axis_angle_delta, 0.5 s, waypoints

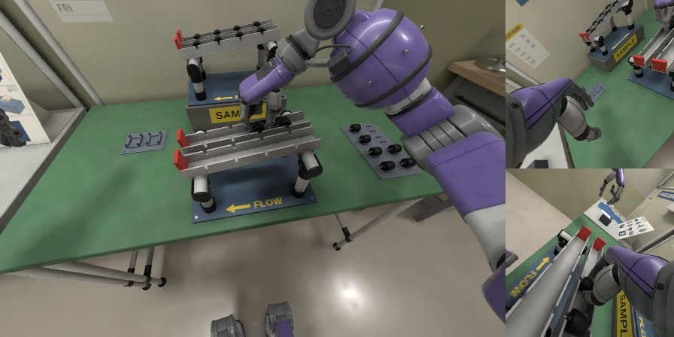R 481 -90 1023, 3 0 -100, 5 100 0, 14, tips 15 26 124, 15 65 126, 7 45 63, -10 43 56. L 409 330 1097, 0 0 -100, -96 29 0, 46, tips 15 -16 124, 24 -77 125, 7 -77 126, -10 -40 66. Base. Head -11 52. Camera 168 -15 1277, 60 -12 -79, -20 -98 0

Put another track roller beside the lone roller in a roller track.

right position: 0.0 0.0 0.1; gripper: 1.6; thumb: 0.0 -0.2 0.0; index: 0.0 0.2 0.0; middle: 0.0 -0.1 0.1; ring: 0.0 0.0 0.0
left gripper: 4.6; thumb: 0.0 0.0 0.0; index: 0.0 0.1 0.0; middle: 0.0 0.1 0.0; ring: 0.0 0.0 0.0
base: 0.0 0.0 0.0
head: -0.1 0.0
